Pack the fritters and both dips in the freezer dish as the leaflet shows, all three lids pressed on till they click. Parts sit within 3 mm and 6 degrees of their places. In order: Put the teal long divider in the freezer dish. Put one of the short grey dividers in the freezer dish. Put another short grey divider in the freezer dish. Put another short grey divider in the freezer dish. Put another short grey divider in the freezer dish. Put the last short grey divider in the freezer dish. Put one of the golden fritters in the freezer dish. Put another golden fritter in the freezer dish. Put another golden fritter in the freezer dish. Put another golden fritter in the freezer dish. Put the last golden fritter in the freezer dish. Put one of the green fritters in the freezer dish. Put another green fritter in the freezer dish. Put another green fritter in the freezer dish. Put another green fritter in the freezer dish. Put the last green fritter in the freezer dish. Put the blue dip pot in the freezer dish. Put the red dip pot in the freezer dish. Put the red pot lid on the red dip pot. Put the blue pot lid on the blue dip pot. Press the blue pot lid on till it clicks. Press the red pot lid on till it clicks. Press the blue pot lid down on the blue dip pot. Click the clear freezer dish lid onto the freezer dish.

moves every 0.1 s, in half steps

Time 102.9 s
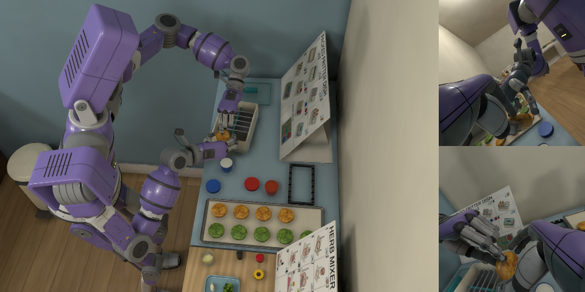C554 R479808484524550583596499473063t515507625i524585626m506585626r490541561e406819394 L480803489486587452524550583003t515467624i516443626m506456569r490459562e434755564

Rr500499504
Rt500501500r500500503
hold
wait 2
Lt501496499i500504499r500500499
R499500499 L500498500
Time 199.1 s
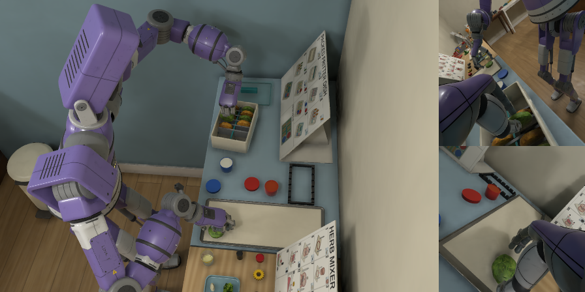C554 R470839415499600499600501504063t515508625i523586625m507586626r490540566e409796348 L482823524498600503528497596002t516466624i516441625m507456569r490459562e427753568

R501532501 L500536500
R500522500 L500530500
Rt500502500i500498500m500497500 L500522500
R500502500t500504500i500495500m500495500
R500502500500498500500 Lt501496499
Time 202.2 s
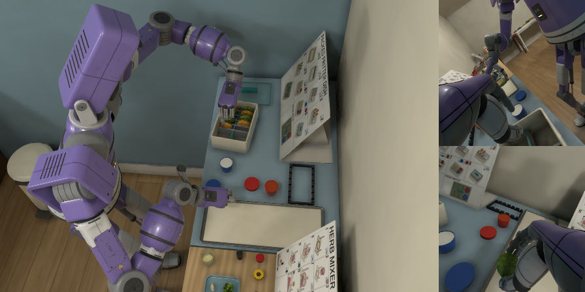C554 R473828439502593537600500493043t514516625i524573625m507575626r489543556e412804358 L481811506492597476527525593015t515475624i515432626m506457574r490460566e430754566

R510466605551516494500e486548570 L495458406457500510500e520516487
R510468605551518494500e480548578 L495464415460498510500e519520485
R509470604550516492500e473546582 L498478450476498506500
R508470609551516491500e464546591 L499492479
R507472602549516488500e460538592
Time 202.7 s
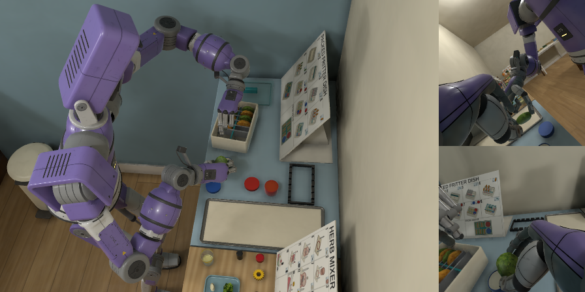C554 R476819465514570570598501480042t515517624i524573625m507575626r489543556e407816379 L480803489486587452524550583015t515475624i515432626m506457574r490460566e433757564

R506476587541514489500
R504484554526510493500
R502494520510504496500
hold
L500500500
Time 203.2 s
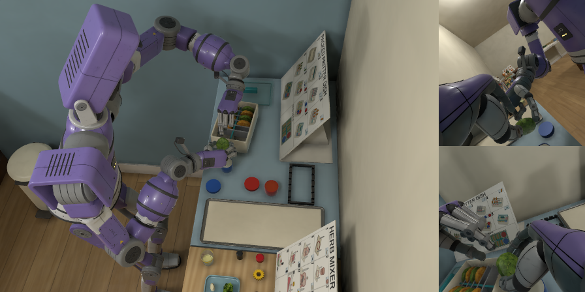C554 R478814480524550583596500472042t515517624i524573625m507575626r489543556e401820391 L480803489486587452524550583015t515475624i515432626m506457574r490460566e433757564

hold
hold
R500488508
R501476516499498499500
R504468519
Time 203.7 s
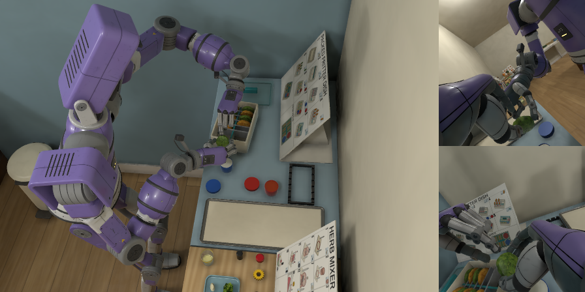C554 R478811482524550583596499473042t515517624i524573625m507575626r489543556e402820392 L480803489486587452524550583015t515475624i515432626m506457574r490460566e433757564

R504470519 Lt500497500i500503500
R502478511 Lt500495500i500505500
Lt500495500i500505500
Lt500496500i500506500
Lt500496500i500506500
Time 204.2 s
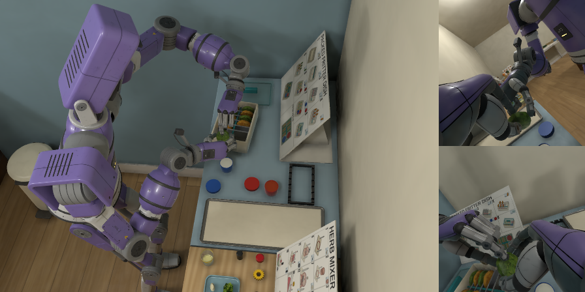C554 R479807484524550583596499473042t515517624i524573625m507575626r489543556e405819396 L480803489486587452524550583006t515469624i516438626m506457574r490460566e433757564

Lt500496500i500506500
Lt500496500i500501500
Lt500499500i501503499
Lt500497499i501506498m500500499r500499499
Lm500500497r500499498
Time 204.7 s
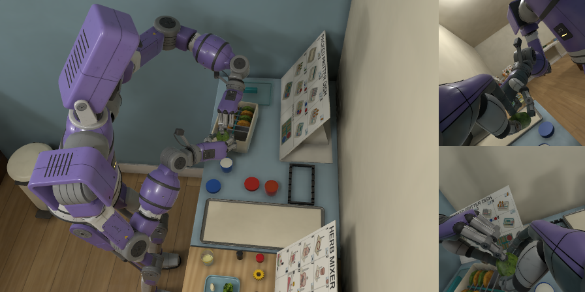C554 R479807484524550583596499473042t515517624i524573625m507575625r489543556e405819396 L480803489486587452524550583003t515467625i516441626m506457574r490460565e433757564

Lt500496499r500500497
Lm500500497r500500497
hold
hold
Rt502507499i499496499
hold
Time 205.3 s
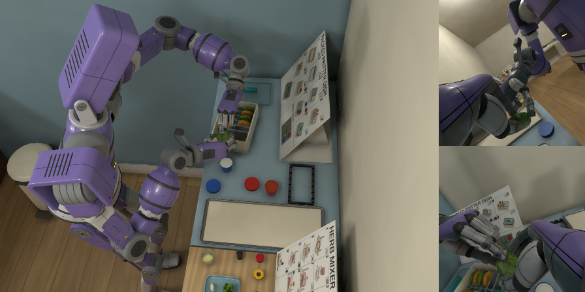C554 R479807484524550583596499473042t515517624i523573625m507575625r489543556e405819396 L480803489486587452524550583003t515467624i516441626m506456570r490459562e433757564

Rt501505499i500497499m500497499
Rt500502500i500499500m500499500
Rt499500500i500501500m500501500
Rt499499500i500502500m500502500
Rt499499500i500502500m500502500
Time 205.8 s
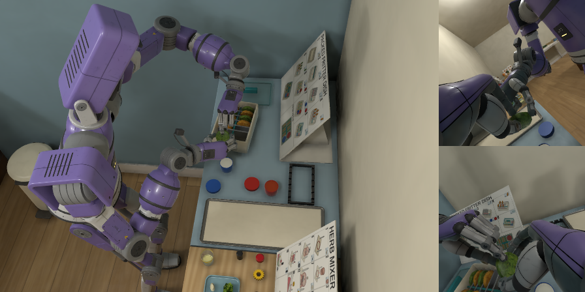C554 R479807484524550583596499473046t515515624i523575625m507576625r489543556e405819396 L480803489486587452524550583003t515467624i516442626m506456570r490459562e433757564

Rt500498500i500503500m500503500
Rt500495500i500507500m500506500r500499501
Rt500491500i500510500m500509500r500499505
Rt500494500m500506500r501497506
Rt500498500r501498506
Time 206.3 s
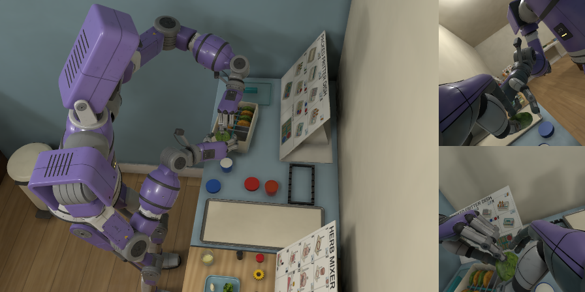C554 R479807484524550583596499473063t515507625i523585625m507585626r490541561e405819396 L480803489486587452524550583002t515467624i516442625m506456570r490459562e433757564

Rt500501500i500501500r500499505
Rr500500503
Rr500500502
hold
Rm499500500
hold
R499500499 L500498500
R495498486 L500490503t501496499m500500499
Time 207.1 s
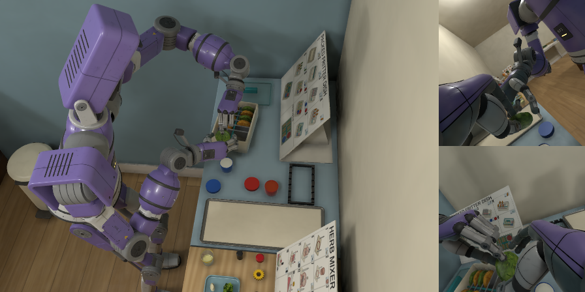C554 R479807484524550583596499473063t515508625i523586625m506585626r490540566e405819396 L480803489486587452524550583002t515467624i516442625m506456570r490459562e433757564

R493494471e495498472 L501480507
R492492464e494498464 L502472509
R491492467e494498467 L507474513503500500500
R494496479e494498479 L523496533517500495500
Re498498491 L537524555533500491500
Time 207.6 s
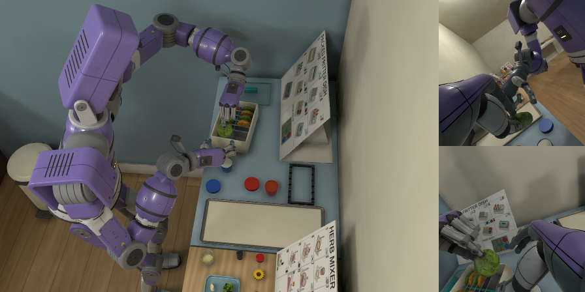C554 R476806476524550583596499473063t515508625i523586625m506585626r490540566e403819389 L483799495488591459525542587002t515466624i516442625m506456570r490459562e433755564

L548544570543500488500
L549556574547500486500
L549558574550500486500
L545554567547500486500
L530534541530500491500
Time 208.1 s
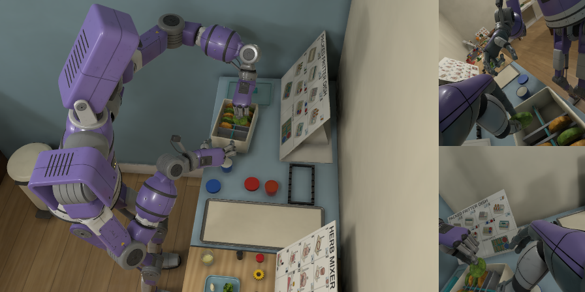C554 R477806476524550583596499473063t515508625i523586625m506585626r490540566e403819389 L495813514499600497527503596002t515466624i516442625m506456570r490459562e438753561

hold
L501500501
L500500500501502499500
L500500500
hold
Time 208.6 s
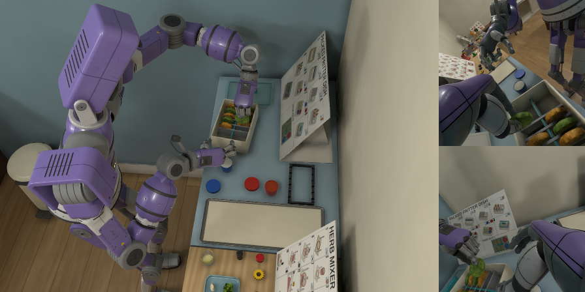C554 R477806476524550583596499473063t515508625i523586625m506585626r490540566e403819389 L496814515500600500528500596002t515466624i516442625m506456570r490459562e439753560

hold
hold
hold
R500500497
hold
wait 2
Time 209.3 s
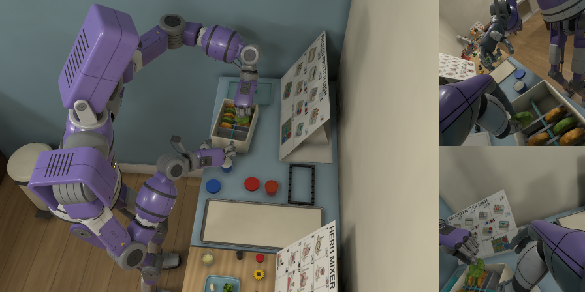C554 R477806476524550583596499473063t515508625i523586625m506585626r490540566e403819388 L496814515500600500528500596002t515466624i516442625m506456570r490459562e439753560

L500518497504498502500
L500536494508496503500
L499548496
L501546499e507510493
L500544500
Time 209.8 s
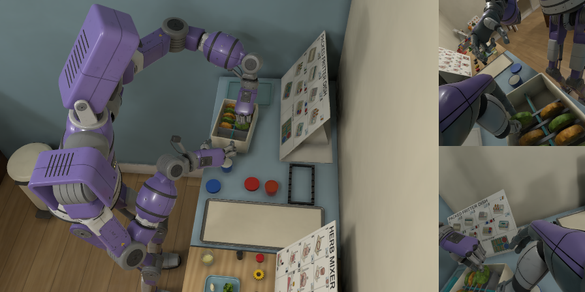C554 R477806476524550583596500473063t515508625i523586625m506585626r490540566e403819388 L496823514498600504527497596002t515466624i516442625m506456570r490459562e441756559

L500536500
L500530500
L500522500
L500512500
Lt500497499i500503499
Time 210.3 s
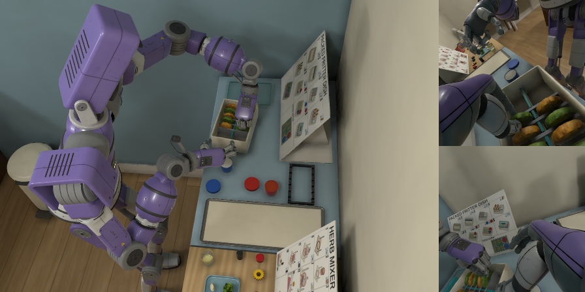C554 R477806476524550583596499473063t515508625i523586625m506585626r490540566e403819388 L496829514499600504527497596002t515466624i516442625m506456570r490459562e442758558

L500500500t500499500i500501500
Lt500501500i500499500
Lt500501500i500499500
Lt500502500i500498500
Lt500502500i499497500
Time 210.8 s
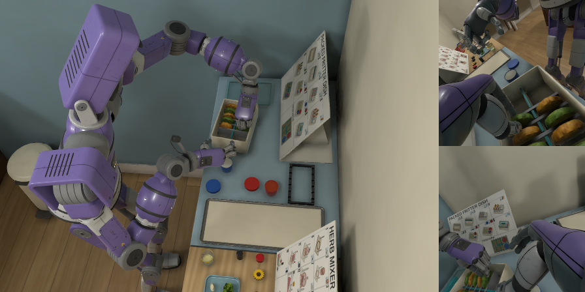C554 R477806476524550583596499473063t515508625i523586625m506585626r490540566e403819388 L496829514499600504527497596005t515469625i516441626m506456570r490459562e442758558

hold
Lt500500499i500497500m500500502r500500502
Lt500499500i500498500r500500503
Lm500500502r500500503
Lm500500502r500500502
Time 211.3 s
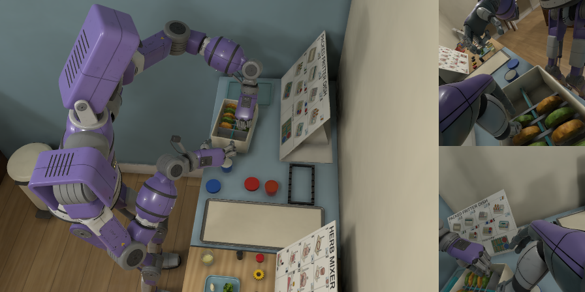C554 R477806476524550583596499473063t515508625i523586625m506585626r490540566e403819388 L496829514499600504527497596007t515469624i516438626m506456572r490459565e442758558

Lm500500502
L500498500m500500502
L500490500
L500478500
L500462497
L499454496r500500501
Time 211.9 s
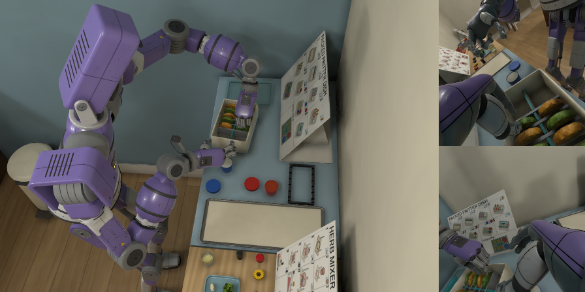C554 R477806476524550583596499473063t515508625i523586625m506585626r490540566e403819388 L496826514499600504527497596007t515469625i516437626m506456574r490459565e441757559

L499468496
L499488499
L500500500501500501500
L500500500
hold
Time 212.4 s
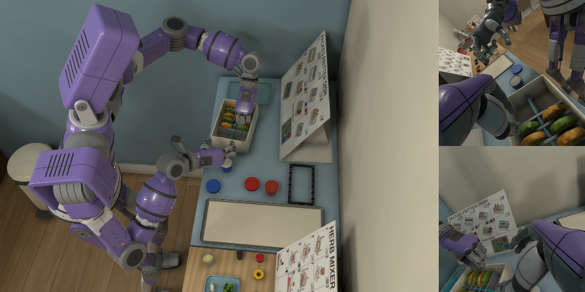C554 R477806476524550583596499473063t515508625i523586625m506585626r490540566e403819388 L496821513498600504527496596007t515469625i516437626m506456574r490459566e441755559

L499500501t500503500i500498500
L493498510503500497500t500508500i500492500
L487496518507500496500t500513500i499487500
L479496527510502496500t500516500i499484500
L475500532512502495500t500513500i500487500
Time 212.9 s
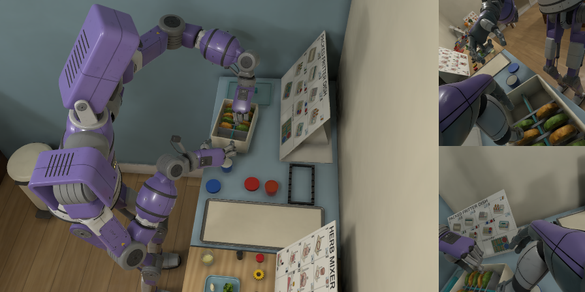C554 R477806476524550583596499473063t515508625i523586625m506585626r490540566e403819388 L493820517501600509527492596026t515481625i515424626m506456574r490459566e438754562

L472504537514502495500
L470506538514502495500
L469508540512502495500
L470508538509500495500
L475508534
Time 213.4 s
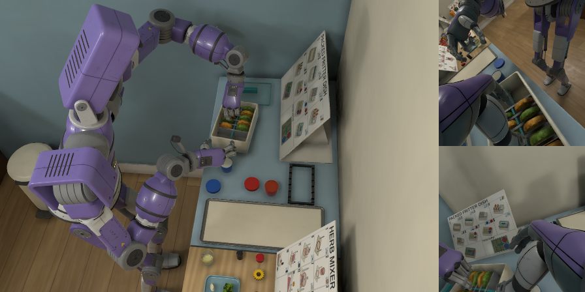C554 R477806476524550583596499473063t515508625i523586625m506585626r490540566e403819388 L486822527506598519527480594037t515489625i515417626m506456574r490459566e429752567

L480508529
L488518517e493494504
L495526507
L499524501
L499518501
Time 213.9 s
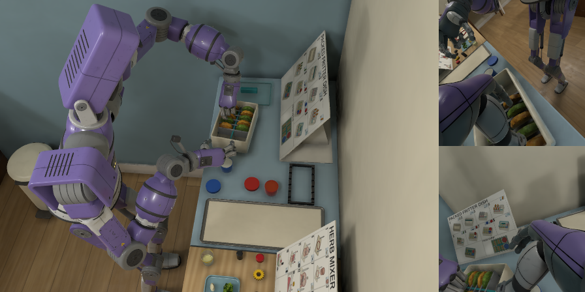C554 R477806476524550583596499473063t515508625i523586625m506585626r490540566e403819388 L483826531506598520527479594037t515489625i515417626m506456574r490459566e426751569

L500510503
L501504504
L501502504
L503500503
L501496501i499501500
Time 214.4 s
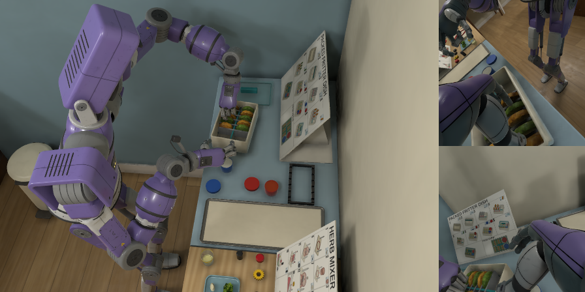C554 R477806476524550583596499473063t515508625i523586625m506585626r490540566e403819388 L483828532506598520527479594037t515489625i515417626m506456574r490459566e426752568

L500490500
L499480499
L502472493499500501500
L511470476490500504500
L519476455480500508500
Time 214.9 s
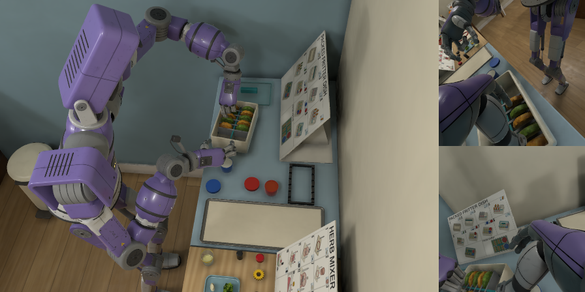C554 R477806476524550583596499473063t515508625i523586625m506585626r490540566e403819388 L484822530505598517527482595037t515489625i514418626m506456574r490459566e427751568

L525482442473500509500
L525484439473500509500
L516490461483500505500
hold
L500500500499500499500
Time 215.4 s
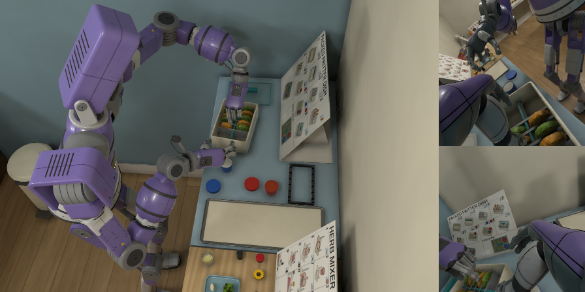C554 R477806476524550583596499473063t515508625i523586625m506585626r490540566e403819388 L488819518499600500528500596037t515489625i514418626m506456574r490459566e433753565

hold
L497498506504500499500
L479492527526500493500
L461488552549500485500
L451502565557500482500
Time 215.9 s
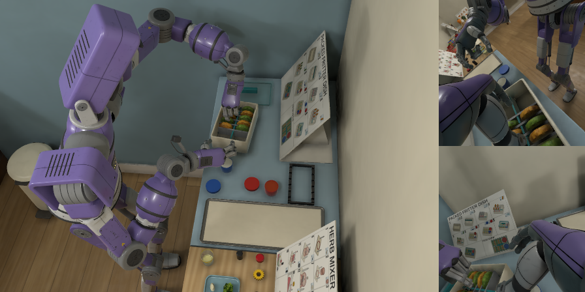C554 R477806476524550583596500473063t515508625i523586625m506585626r490540566e403819388 L485818524505598517528482594037t515489625i514418626m506456574r490459566e428750568

L452526563554500485500
L470540541534500490500
L491540517514500495500
L501528501
L504516499
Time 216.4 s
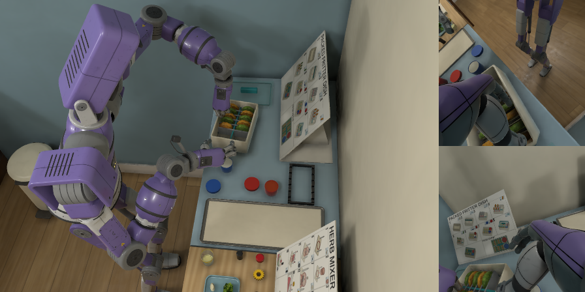C554 R477806476524550583596499473063t515508625i523586625m506585626r490540566e403819388 L479825534513590542525456586037t515489625i514418626m506456574r490459566e422750570

L504506499
L504502499i501499500
L504502499
L504500499i500498500
L500494500
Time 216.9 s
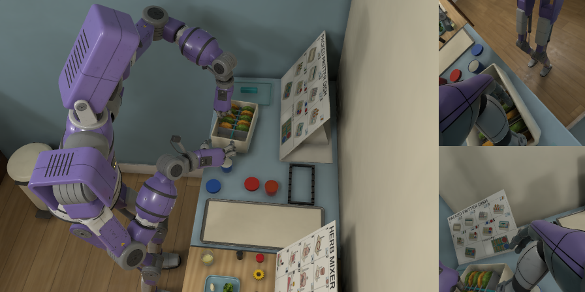C554 R477806476524550583596499473063t515508625i523586625m506585626r490540566e403819388 L480826534513590542525456586037t515489625i515418626m506456574r490459566e423750570

L496488501i500498500
L496476498497500503500
L503468492493500504500
L516474479481500506500i500501500e514490495
L524488467470500509500
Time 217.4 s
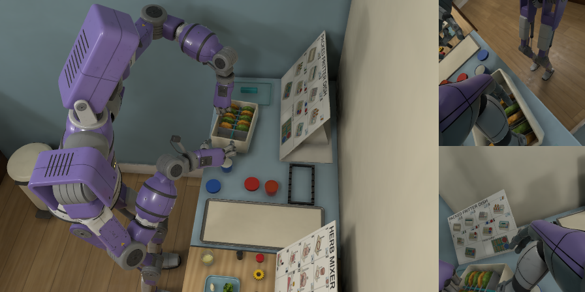C554 R477806476524550583596499473063t515508625i523586625m506585626r490540566e403819388 L480820532511593536526462589038t515489625i515417626m506456574r490459566e424749570

L530494459464500511500
L531496457461500511500
L531494457461500511500
L528496460463500510500
L518498472476500506500
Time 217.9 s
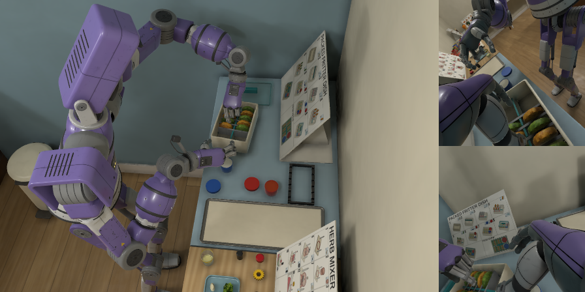C554 R477806476524550583596499473063t515508625i523586625m506585626r490540566e403819388 L487819520501600504528496596037t515489625i515417626m506456574r490459566e432752565

L507500490
hold
hold
L534514507521500494500
L563526512541500489500
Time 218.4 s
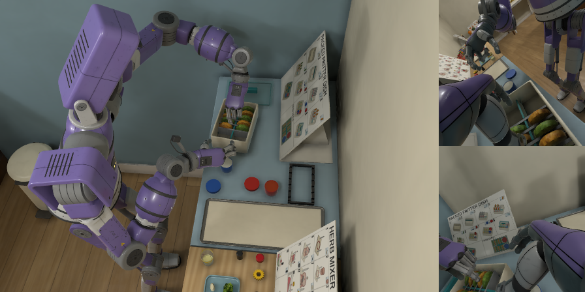C554 R476806476524550583596499473063t515508625i523586625m506585626r490540566e403819388 L490820519501600504528495596037t515489625i515417626m506456574r490459566e434753564

L555532506534500490500
L524532502517498495500
L504526502
L499518501
L500510503
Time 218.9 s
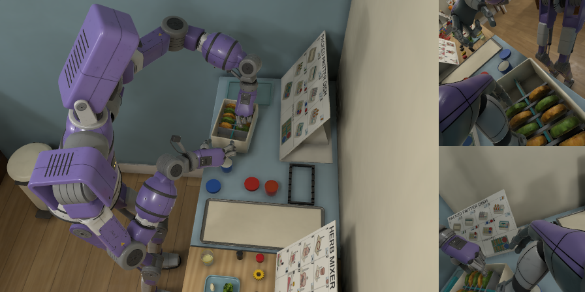C554 R476806476524550583596499473063t515508625i523586625m506585626r490540566e403819388 L497827521505598520527479594037t515489625i515417626m506456574r490459566e441755559

L501504504
L503500506
hold
L501498501
L500494500
